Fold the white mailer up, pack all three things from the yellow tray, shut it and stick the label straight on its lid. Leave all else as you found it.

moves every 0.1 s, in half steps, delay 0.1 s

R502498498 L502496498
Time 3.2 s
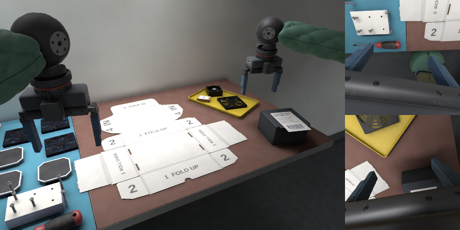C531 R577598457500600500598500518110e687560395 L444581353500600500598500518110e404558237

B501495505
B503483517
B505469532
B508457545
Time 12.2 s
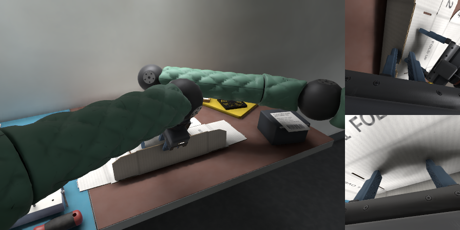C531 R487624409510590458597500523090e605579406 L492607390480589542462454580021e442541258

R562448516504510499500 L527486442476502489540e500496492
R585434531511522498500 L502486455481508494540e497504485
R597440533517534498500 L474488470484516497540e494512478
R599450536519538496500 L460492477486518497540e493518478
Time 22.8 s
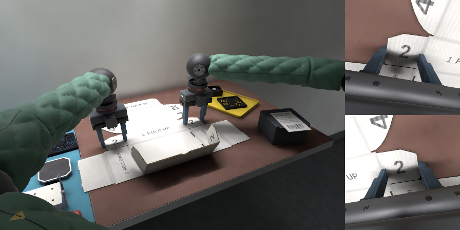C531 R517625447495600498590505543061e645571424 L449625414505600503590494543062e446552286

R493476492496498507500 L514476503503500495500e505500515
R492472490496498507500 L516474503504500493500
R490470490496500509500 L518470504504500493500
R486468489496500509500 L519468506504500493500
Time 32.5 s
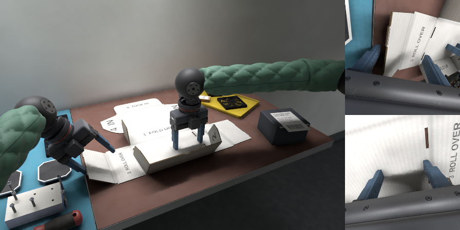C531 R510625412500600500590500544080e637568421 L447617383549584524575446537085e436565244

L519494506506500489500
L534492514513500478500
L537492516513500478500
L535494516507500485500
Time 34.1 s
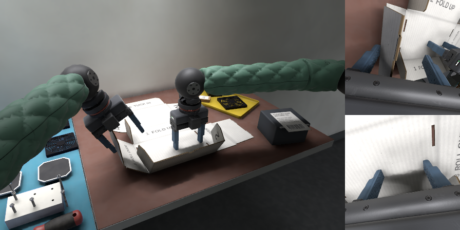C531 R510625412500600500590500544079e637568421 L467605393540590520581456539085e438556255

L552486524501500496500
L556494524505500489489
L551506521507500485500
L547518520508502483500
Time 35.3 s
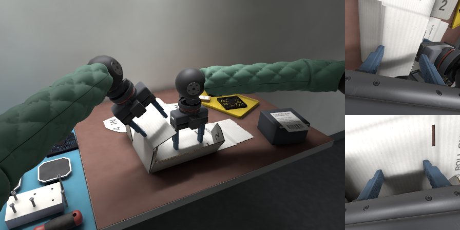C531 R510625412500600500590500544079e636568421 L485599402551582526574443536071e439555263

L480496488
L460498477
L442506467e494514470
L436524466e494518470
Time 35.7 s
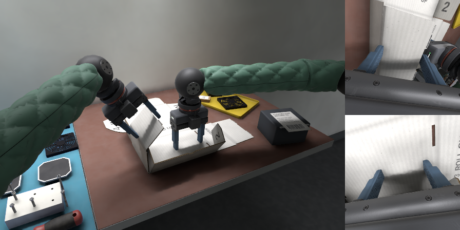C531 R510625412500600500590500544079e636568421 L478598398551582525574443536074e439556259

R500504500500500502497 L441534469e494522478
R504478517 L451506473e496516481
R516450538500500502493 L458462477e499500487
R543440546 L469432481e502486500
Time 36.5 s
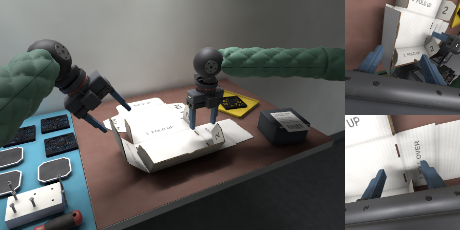C531 R525613426498600500590502544067e651563425 L461585390551582526574443535074e438555250

R581484542497500503496e567510512 L557470510506550520500
R585488543499500504500e569510511 L571488520509560526500
R584496537499500504497e574514508 L573500522509562526500
R576520525497500503500e564524506 L571510524509562526500
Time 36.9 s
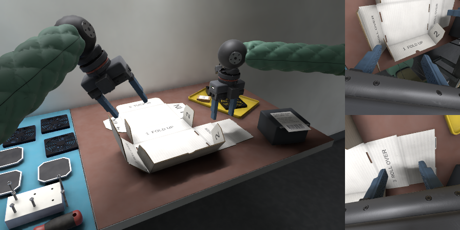C531 R543611436495600498590505544060e670563428 L473580393545589512589455501080e440549259

R563542512497500503500 L564520524509560526500
R536530504 L558528523509560524500
R513510499 L553540520509562526500e518496569
L536554512509562526500
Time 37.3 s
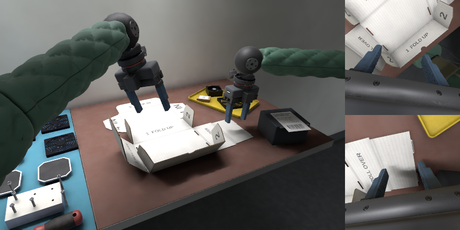C531 R554617438493600497590508544060e684567429 L486585398529596501586474456080e443546273

L518564504509560526500
L506572499509562526500
L504572499509560524500e503520525
L504568499506544520500e502518519
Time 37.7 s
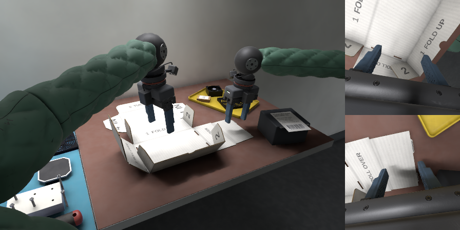C531 R554617438493600497590507544060e684567428 L490601400509600498559493420080e445548280

L502568498505528513500e500526518
L502572498503514507500e499532516
L502568498e500530518
L502552500
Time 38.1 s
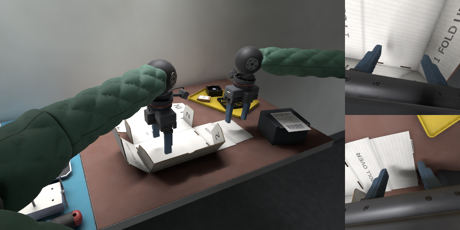C531 R554617438493600497590507544060e684567428 L490617400500600500543500410080e444552281

L502536498
L502526498
L502524498
L502514498
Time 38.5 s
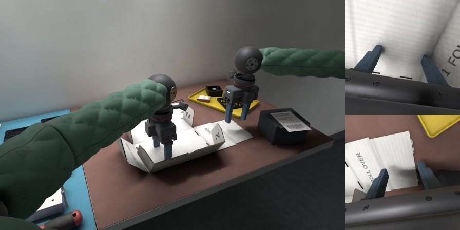C531 R554617438493600497590508544060e684567428 L490625400500600500543500410080e444557282

hold
hold
hold
hold
hold
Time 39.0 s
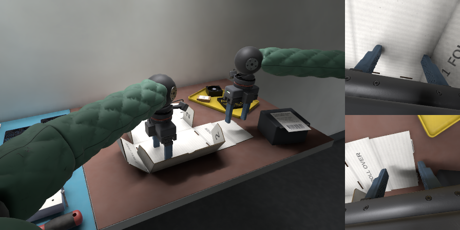C531 R554617438493600497590508544060e684567429 L490625400500600500543500410080e444557282

R502512500
R502528502
R502536502
R502532502
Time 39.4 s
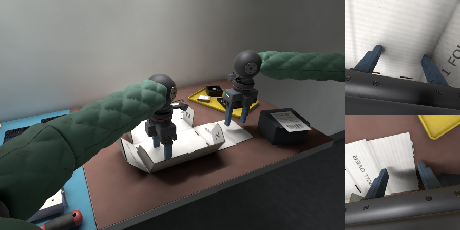C531 R554621439493600497590508544060e684569429 L490625400500600500543500410080e444557282

R502520500
R500504500
R493502496
R487500493
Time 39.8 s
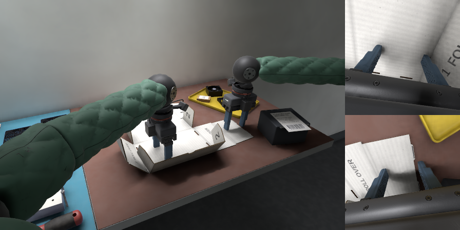C531 R554625439494600497590507543060e683571429 L490625400500600500543500410080e444557282

R488500491
R491498494
R493492494
R495484493
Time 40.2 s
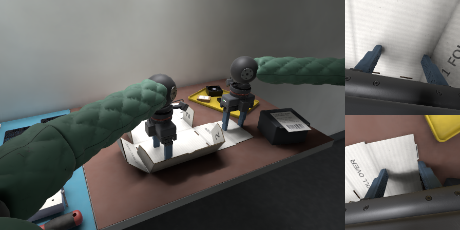C531 R552625438494600497590506543061e681571429 L490625400500600500543500410080e444557282

R495476493497498503500
R493472492497498505500
R490470492e490496500
R488468489499500506500e488490499
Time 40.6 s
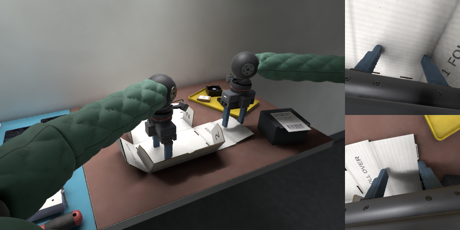C531 R552620438493600496590508544061e681570429 L490625400500600500543500410080e444557282

R484466488496500507500
R481468486496498507500
R475468484496498507500
R469470481496500509500
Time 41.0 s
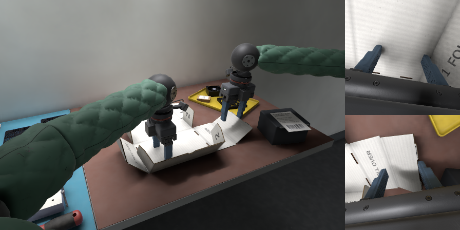C531 R549613437491599495589511544061e680567428 L490625400500600500543500410080e444557282

R465478480496500509500
R464484478496500509500
R464492478
R467498481496498507500
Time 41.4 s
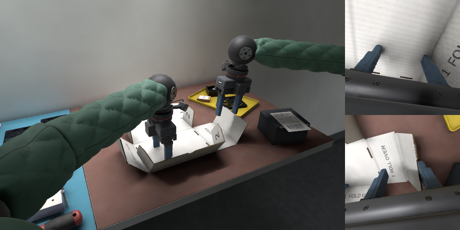C531 R543607434487599494589514543061e676565428 L490625400500600500543500410080e444557282

R475504484496498507500
R490510492496500507500
R521512507494500511500e534524503
R551516521490500516505e571538505
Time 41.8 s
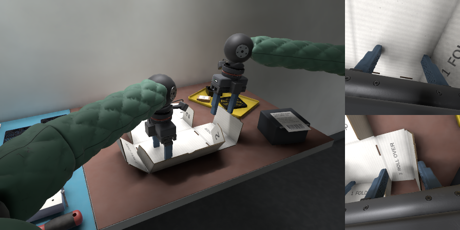C531 R540606432484599493588517543060e673565428 L490625400500600500543500410080e444557283

R563524528489500520500e583550504
R556528524489500522520
R530538511488500526500
R500546498485500530505
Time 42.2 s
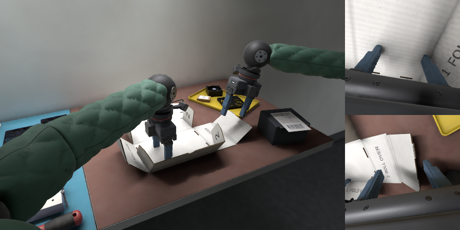C531 R551612438470594486585533542080e690573429 L490625400500600500543500410080e444557282

R478532487485500530500
R469508483486500528500
R480496488492500517500
R495498495
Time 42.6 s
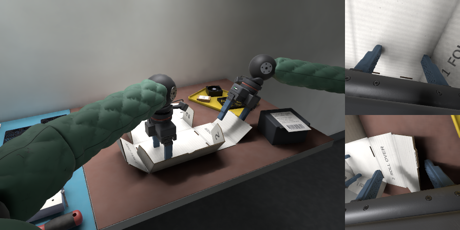C531 R547618435452584476576554537085e697587428 L490625400500600500543500410080e443557282

hold
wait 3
R500498500
hold
R500498498
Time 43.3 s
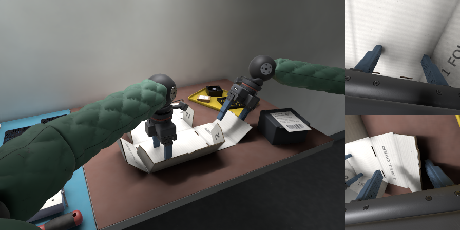C531 R546618435451584476575554537085e697588428 L490625400500600500543500410080e444557282

hold
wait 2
R491494494493500513500
R482492490487500524500e505540495
R476494487489500522500
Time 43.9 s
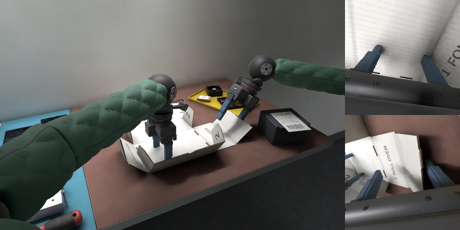C531 R545617434448582475573558536085e697590427 L490625400500600500543500410080e444557282

R470492485493500515500
R469500483497500505500
R471500483502500498500
R476496487503500495500
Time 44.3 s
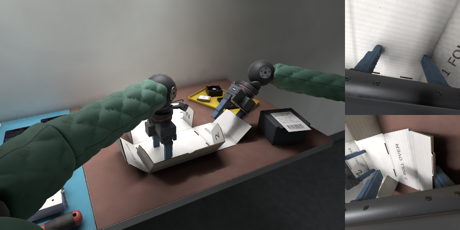C531 R539616432440574470566567532085e695595427 L490625400500600500543500410080e444557282

R486488491503500495500
R491478494504500491500
R488472491507500487500
R482464488510500484500
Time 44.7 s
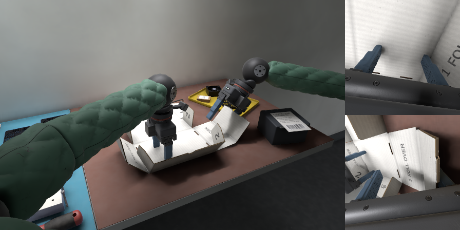C531 R536615430444578472570562534086e690590428 L490625400500600500544500410080e444557282

R475462484510500482500e442450504
R469464481508500483500e438452501 Le502512511
R464462478507500487500e437460499
R458468477504500493500e437470497
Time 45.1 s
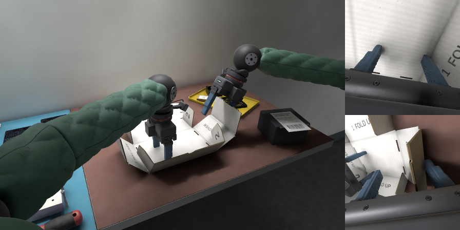C531 R531607428457587478579548538086e679578429 L490625400500600500544500410080e444557282

R453470473500500498500e442484496
R451478473499500504500
R449486472496500509489
R453498473493500513500
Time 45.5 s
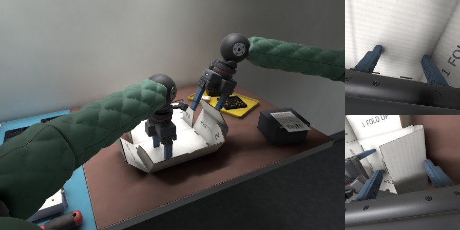C531 R522600423461590481581544539085e668571428 L490625400500600500544500410080e444557282

R458508477493500515500
R463512480492500517500
R469516481490500516500
R484516490494500511500
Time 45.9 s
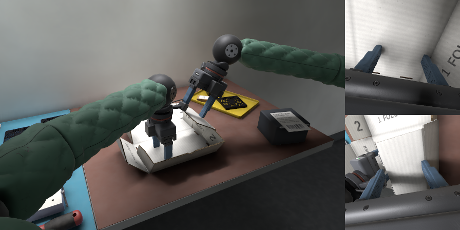C531 R512598418453585477576553537073e662575428 L490625400500600500544500410080e444557283

R495516495497500505500
Re498514500
hold
hold
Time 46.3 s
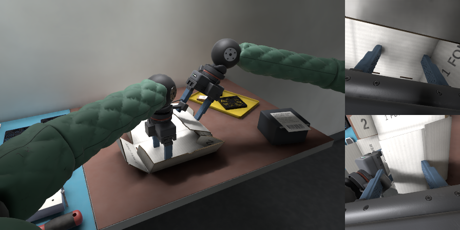C531 R509599417448582475574557536073e661577427 L490625400500600500544500410080e444557283

R523504509
R543496520
R562500528
R571512532e560520505
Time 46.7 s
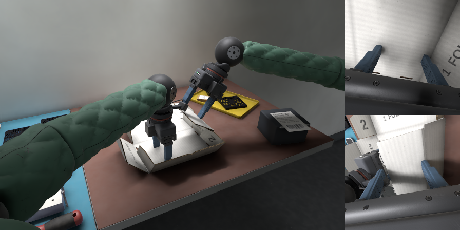C531 R513598419448582475574557536073e666577428 L490625400500600500544500410080e444557283

R571530532e563528503
R559540531e547530502
R525528544e516524499
R490504563e476516499
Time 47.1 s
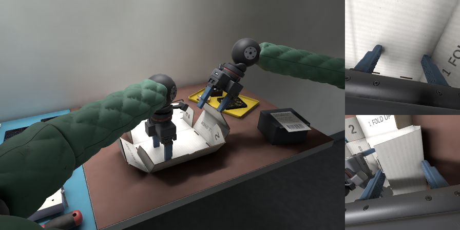C531 R528602426449582475574557536074e679580429 L490625400500600500544500410080e444557282

R474492572e462508498 L502514498
R479490569500500500500e453500498
R478482571505498489500e433474496
R475486568507498477460e408460490
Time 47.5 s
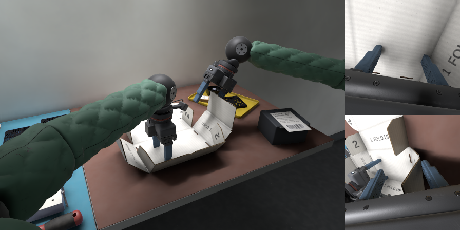C531 R524602441449582474574557536074e673580429 L490625400500600500544500410080e444557282

R463494559508498471460e385454483
R451496555509498469460
R444506543509498467460
R446520533511498468466
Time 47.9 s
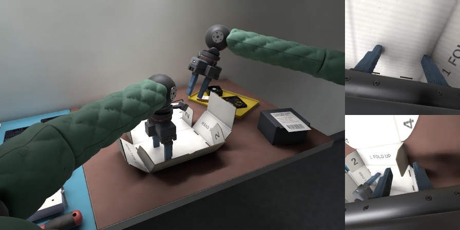C531 R515600455467592477583540540034e651570425 L490625400500600500544500410080e444557282

R458538522511498468500
R479558510509500467500
R494570501509498467500
R503568497511498470500e423516461
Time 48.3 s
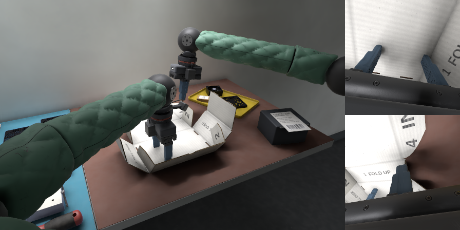C531 R506609460491598483589515542000e626566417 L490625400500600500544500410080e444557283

R505542497506500481500
R504510499503500495500
hold
hold
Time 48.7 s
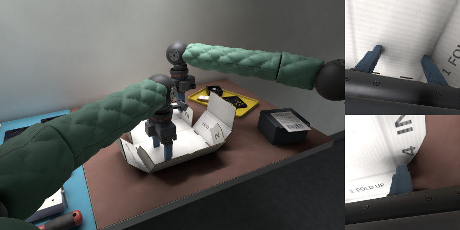C531 R506619460506599487590500544000e618567413 L490625400500600500544500410080e444557283

R505498489500498500500
R507498479
R508498481500498498500
R507496487
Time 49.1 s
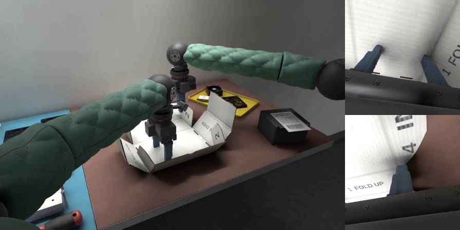C531 R506619458506599487590500545000e620567414 L490625400500600500544500410080e444557283

R506488489503500503500
R507482487505500505500
R507474485507500504500
R509470479511500505500
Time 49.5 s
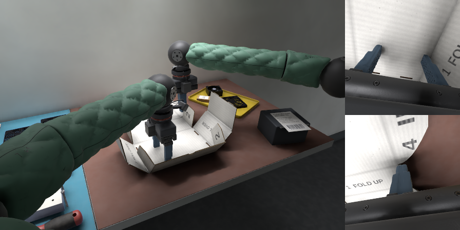C531 R507617456505599490589500545000e624566416 L490625400500600500543500410080e444557282

R512468472513500507500
R515468468512500509500
R516472463514500509500e532480511
R518474457515500507500
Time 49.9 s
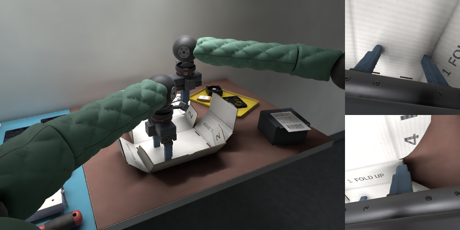C531 R509611452500600501589500545000e632561419 L490625400500600500542500409080e444557282

R520480453515500507500
R520490453515500507500
R520498455513500507500
R520504455513500507500
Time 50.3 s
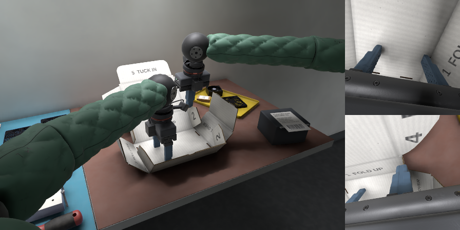C531 R513605443494599514589499545000e642555421 L490625400500600500542500409080e444557283

R519510459512498509500
R519514461512498509500e523502507
R517518469511500506500e518500504
R513520476507500504500e507510504
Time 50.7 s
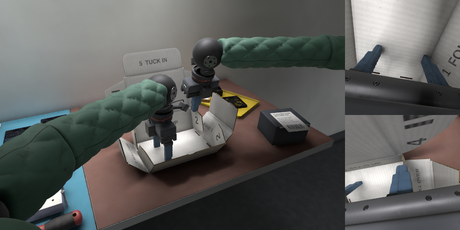C531 R517605435487596525589500545000e650552423 L490625400500600500542500409080e444557283

R509516486503500503500e503512503
R505514495e500510502
R502512498500500500500e496514501
R502510502e487518501
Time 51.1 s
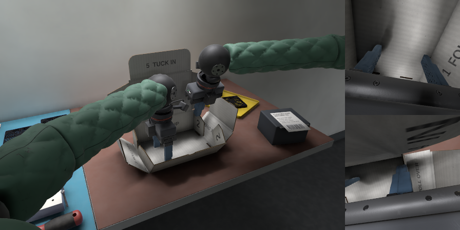C531 R518606431485594529589500546000e653551423 L490625400500600500542500409080e444557283

Re494514501
hold
hold
L503478497
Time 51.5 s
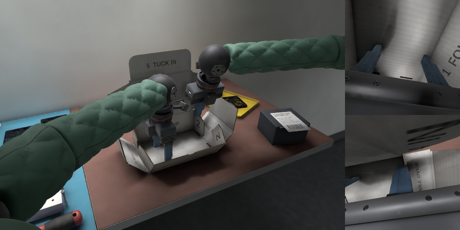C531 R518606431485594529589500546000e653551423 L490625400500600500542500409080e444557283

L503440495e502480498
L506412493504498501500e504466493
L506404489507500504500e503466488
L498408483513500507500e498474473
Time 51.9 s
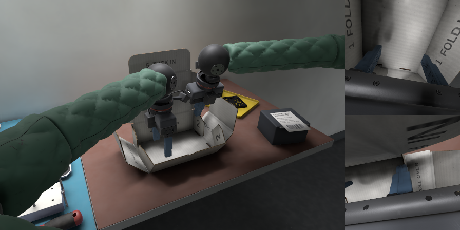C531 R518606431486595529589500545000e653551423 L490615399500600501543501410080e444553281

L485418474515500507500e491482455
L464446459515500507500e485500437
L447476450517500508500e482514424
L451504451517500508500
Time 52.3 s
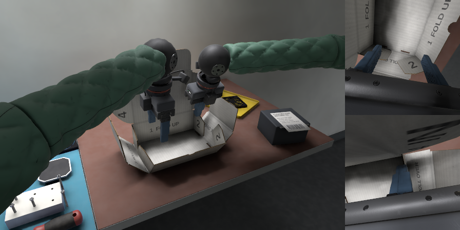C531 R518606431485594529589500546000e653551423 L486598393495599512543513410080e442548269

L466522458515500507500
L483528476509500506500
L497524495
L501512513498500500500
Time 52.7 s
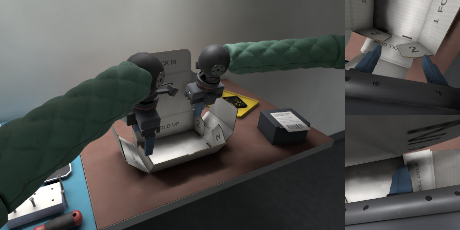C531 R518606431485594529589500545000e653551423 L477602384490597522541524412080e439553255

L500502520495500497500
L499504522493500496500
L497506522493500496500
L497508522491500496500
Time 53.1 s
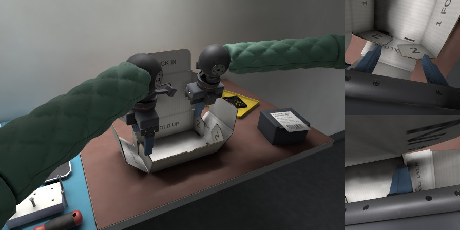C531 R518606431485594529589500546000e653551423 L477603388492598519542520411080e439553259

L499510522489500495500e508496547
L497514522487500493500e509496545
L496516520487500493500
L496518518487500493500
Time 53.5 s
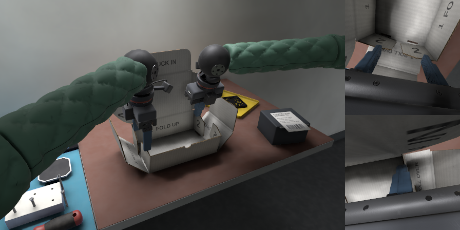C531 R518606431485594529589500545000e653551423 L476605393496599509542510410080e441551267

L496518518487500493500
L497518514493498496500
L500516508498498500500
hold
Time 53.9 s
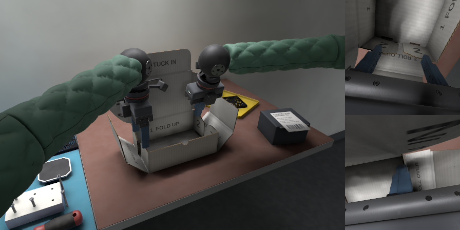C531 R518606431485594529589500545000e653551423 L474607396500600500542500409080e442551274

hold
R502466500498500502500 L502514502500500500496
R504424501493500503530 L502514500
R518402504484500507500
